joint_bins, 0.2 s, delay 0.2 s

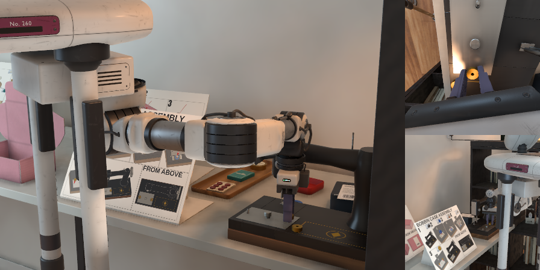R joints 84 97 -95 123 93 -82 -95, 612 -159 928, 0 0 -100, 73 68 0, 24. Torso joints 680. Base. Camera -306 -1258 1505, 50 82 -26, 85 -52 0

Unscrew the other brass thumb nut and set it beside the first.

137 127 129 119 129 126 135 0 128 128 128 128
